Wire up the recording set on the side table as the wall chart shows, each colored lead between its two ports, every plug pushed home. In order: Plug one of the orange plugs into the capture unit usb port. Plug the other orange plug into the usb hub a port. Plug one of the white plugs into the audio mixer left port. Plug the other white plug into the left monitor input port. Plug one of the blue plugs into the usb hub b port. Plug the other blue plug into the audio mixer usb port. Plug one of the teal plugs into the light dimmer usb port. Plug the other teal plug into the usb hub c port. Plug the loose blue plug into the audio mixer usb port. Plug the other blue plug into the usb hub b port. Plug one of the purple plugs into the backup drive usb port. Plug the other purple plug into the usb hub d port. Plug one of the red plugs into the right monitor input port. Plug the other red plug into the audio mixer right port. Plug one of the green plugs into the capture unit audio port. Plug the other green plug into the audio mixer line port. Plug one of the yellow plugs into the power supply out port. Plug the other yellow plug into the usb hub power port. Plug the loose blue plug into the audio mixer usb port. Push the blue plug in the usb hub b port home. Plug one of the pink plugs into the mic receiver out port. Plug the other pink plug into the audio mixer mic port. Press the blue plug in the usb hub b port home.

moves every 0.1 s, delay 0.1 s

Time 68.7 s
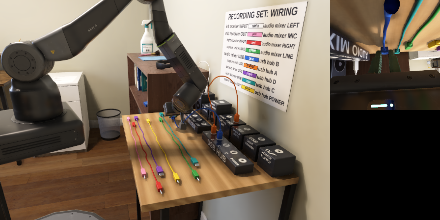C520 R507593494481560577404504474015e485470450

R503468497502485481500
R506475494504480476500
R509484492504478474500
R510490490504477473500
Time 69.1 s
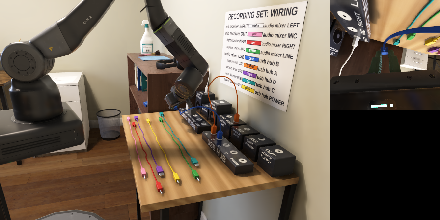C520 R509581492482563575418533453015e478460449

R510493490504477473500
R510494490503476473500
R510494490503476473500
R511494491503476473500
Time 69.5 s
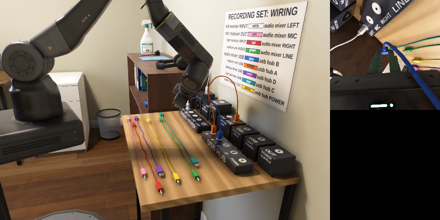C520 R514579488482567572458561433015e477458447

R511495490503476474500
R511496490503475474500
R511496489504475474500
R511497489504475475500
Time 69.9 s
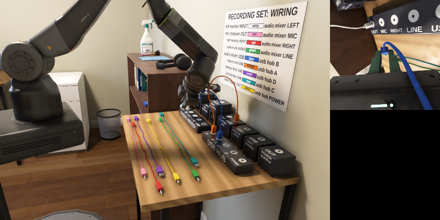C520 R519577484483570569510571430015e477457446

R512497488503474475500
R513498488503474475500
R513498488503474475500
R513500487503473476500
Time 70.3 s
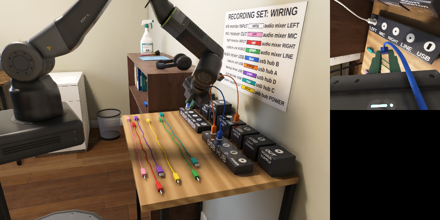C520 R525576478483573566559561447015e477458444

R514500487503473476500
R514501487503473477500
R514501487503473477500
R515502486502473477500
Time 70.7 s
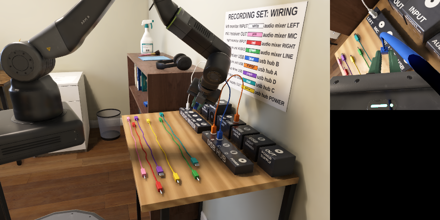C520 R531577473483576563591536481015e479460442

R514502486502473478500
R513504487502475480500
R510509490502481485500
R507514494502488490500
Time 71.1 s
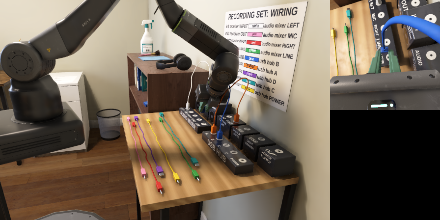C520 R538578467484579559598507518015e482463440

R503516497501494495500
R500515499500498498500
R498509500
hold
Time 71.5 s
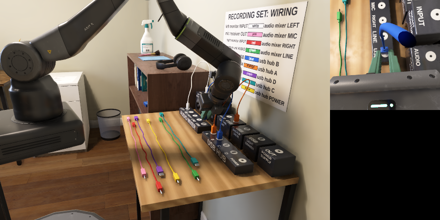C520 R539585465484580558597500526015e485468439

hold
hold
hold
R499501501
R499502501
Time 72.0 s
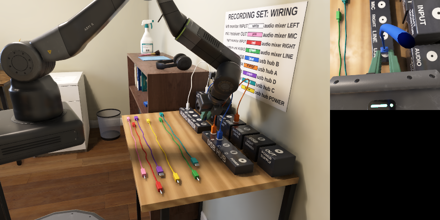C520 R539585465484580558597500526015e485469439

R499504500
R499504500
R499505500
R498505500
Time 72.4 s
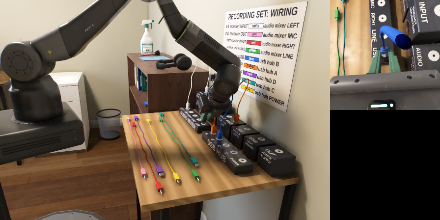C520 R539587466484580558597500526015e486470439

R498506500
R499506500
R499507500
R499508501
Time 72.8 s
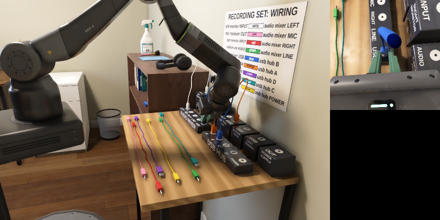C520 R539589466484579559597500526015e487471439

R498508501
R498508501
R498511501
R499500501500500500500
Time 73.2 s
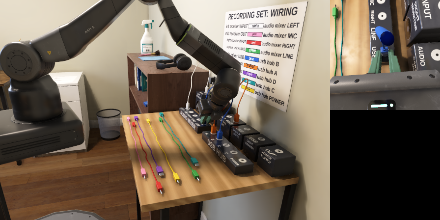C520 R539590465484579560597500526015e488472439

R499500501498500500500
hold
hold
hold
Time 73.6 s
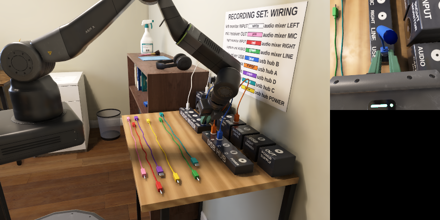C520 R539590466484579559596500526015e487472439

hold
R499499500
hold
hold
hold
R499499500500500500515
R499499500500500500512
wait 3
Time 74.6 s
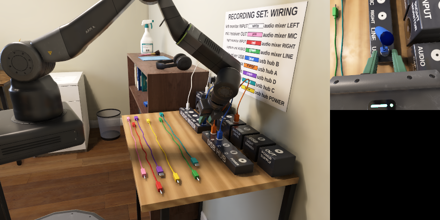C520 R539590465484579559596500526030e487472439

R499495497
R500489493499500499500
R498483487495500498500
R493479483490500497497
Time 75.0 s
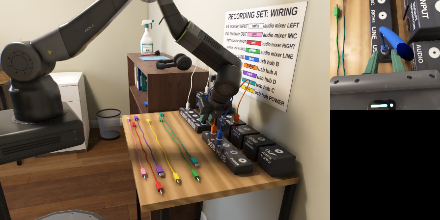C520 R539587463485580558597500526027e486470439

R482478479484500496500
R471479476478500494500
R459484473477500494500
R451491472479499494500
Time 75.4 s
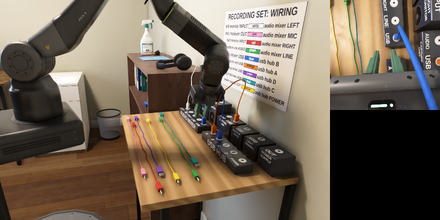C520 R531578454491593535597500526024e476456441

R452496464476499494500
R460495456471500492500
R478492453468500489500
R496496455468499489500
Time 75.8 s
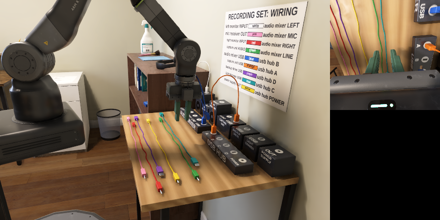C520 R513577437498600500597502526024e463443444

R509503459468499490500
R513508465469500491500
R514512472470500491500
R514516481473499491500
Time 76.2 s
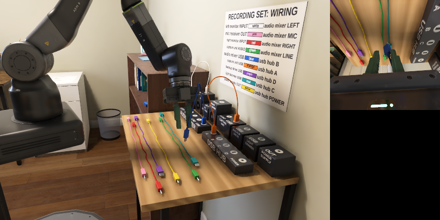C520 R516578421511590457597501526024e464445448

R512518489478499492500
R506517495485499495500
R502514498491499497500
R500508499495500498500
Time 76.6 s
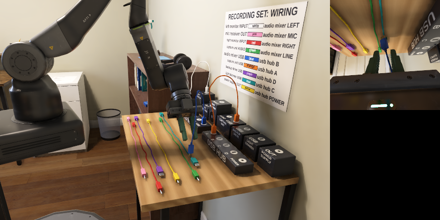C520 R520586417518573434596500527024e476458452

R499503500498500499500
hold
hold
hold
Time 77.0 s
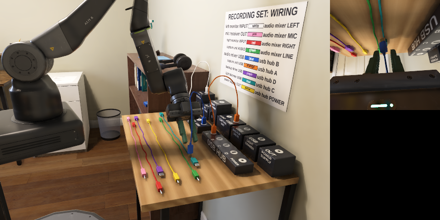C520 R520587417519571432596500527024e478461453

hold
R499499500
hold
hold
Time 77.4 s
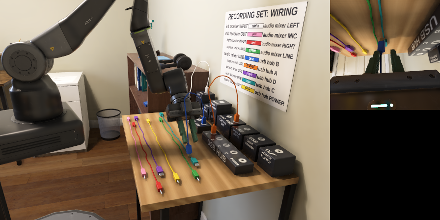C520 R520587417519571432596500527024e478461453

R500504495
R501509490
R503516484
R505520480
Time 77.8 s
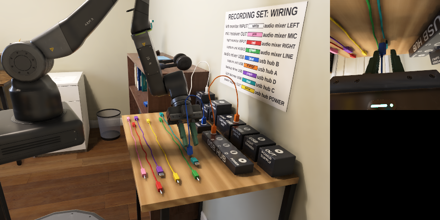C520 R521590414519571432596500527024e479462452

R504518481
R503513486
R501506493
hold
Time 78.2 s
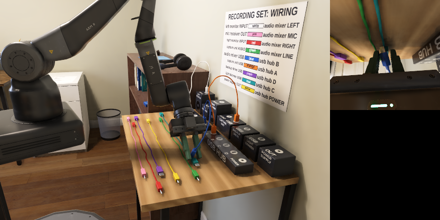C520 R523597407519571432596500527024e485469445

R499499500
R499499500500500500476
hold
hold
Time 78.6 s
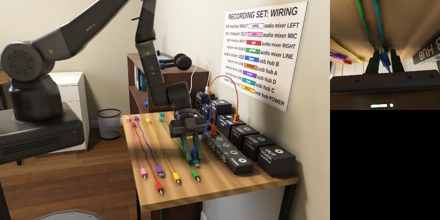C520 R523597407519571432596500527023e485469445

hold
hold
hold
hold
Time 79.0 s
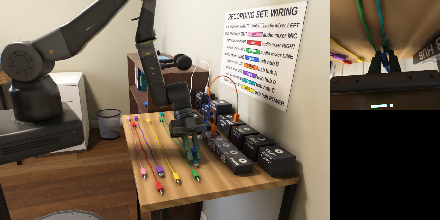C520 R523597407519571432596500527016e485469445

hold
hold
R499493500501500500500
R499485500502500500500
R499471499505500501500
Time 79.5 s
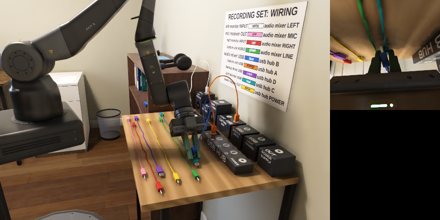C520 R523595407519571433596500527016e485468445

R499461498509500503500
R502458492516501505500
R506462488522501507500
R509472487525501507500
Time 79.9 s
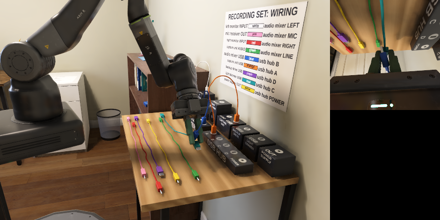C520 R524580404514583446596500527016e474454441

R511482489526500507500
R513487493528500508500
R517488499534501508500
R521487506542504507500
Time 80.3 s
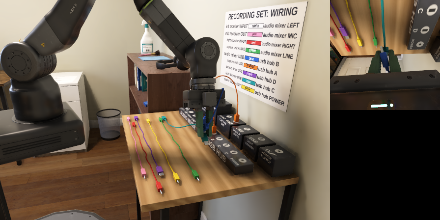C520 R529574401502597475595505530016e469448432

R525487512546506507500
R527490519547506508500
R529502531539501510500
R528507537534500510500
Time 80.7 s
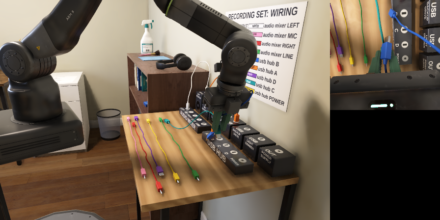C520 R540571407491594534596500526015e475456418

R523510534529500508500
R517516526522500506500
R510525517514500504500
R504529509508501503500
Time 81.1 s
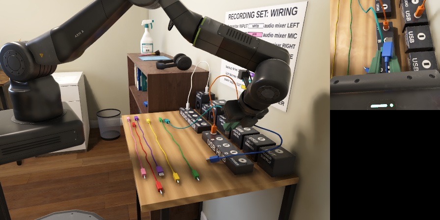C520 R550576420482574565596499527015e488477411

R500524504
R498515501
hold
R498501500
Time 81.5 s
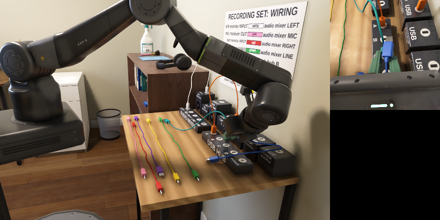C520 R551585421482570569597500526015e492487410

hold
hold
hold
hold
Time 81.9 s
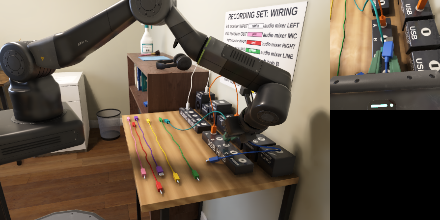C520 R551585421482570569597500526015e492487410

hold
hold
hold
hold
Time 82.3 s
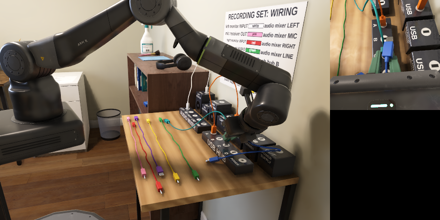C520 R551585421481570569597500526015e492487410

R499501501
R499502501
R499504500
R499504500
R499505500
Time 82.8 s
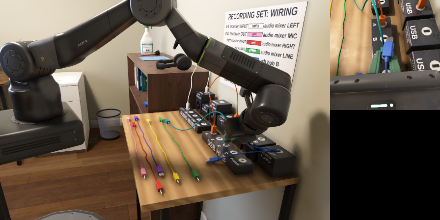C520 R551586421481570569597500526015e493488410

R499505500
R499506500
R499506500
R499507500
